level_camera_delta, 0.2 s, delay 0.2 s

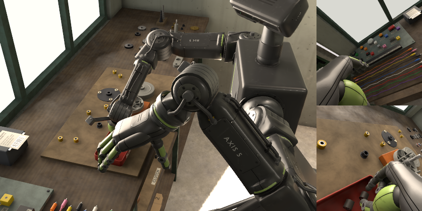R -157 931 1057, 1 100 1, -28 -1 96, 9, tips 15 30 124, 15 64 126, 7 44 74, -10 41 65, -22 40 58. L -38 519 519, 0 100 0, 99 0 -12, 96, tips 15 12 123, 21 -106 124, 4 -106 125, -13 -107 122, -28 -104 102. Base. Camera 976, 1 59 81, 100 -1 0

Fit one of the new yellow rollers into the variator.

R471460507494461509504t500497500i500502499m500500500r500499501l500499501 L500500500 B500500500
